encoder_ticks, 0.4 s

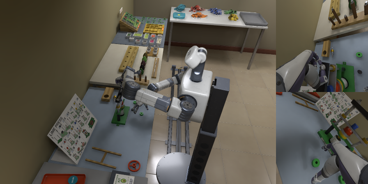R joints 26 43 -54 121 33 -63 21, 437 -98 807, 0 0 -100, 76 65 0, 96, tips 15 -12 123, 23 105 124, 6 106 125, -10 40 67, -22 39 60. L joints 102 4 -107 77 77 -56 39, 611 -100 998, 5 19 -98, -77 63 8, 9, tips 18 -30 107, 18 -63 108, 6 -45 64, -10 -42 57, -21 -42 52. Torso joints 703. Base. Camera 26 1223 2088, 25 -75 -62, -94 -33 2
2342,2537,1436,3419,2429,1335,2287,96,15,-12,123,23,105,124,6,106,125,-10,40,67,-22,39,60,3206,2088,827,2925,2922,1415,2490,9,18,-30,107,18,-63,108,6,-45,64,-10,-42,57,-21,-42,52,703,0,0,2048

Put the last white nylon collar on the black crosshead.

2342,2537,1436,3419,2429,1335,2287,72,15,6,125,23,89,126,6,88,125,-10,40,66,-22,39,60,3206,2088,828,2924,2924,1413,2489,12,18,-26,107,18,-66,107,6,-45,64,-10,-42,57,-21,-41,53,703,0,0,2048
